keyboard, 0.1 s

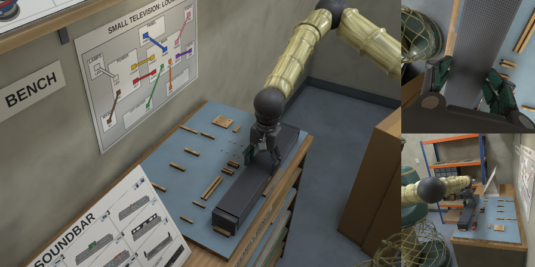R 190 810 860, 0 100 -1, -85 1 53, 76. Base. Camera 897, 0 62 78, 100 1 0

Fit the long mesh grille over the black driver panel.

> f3 x9
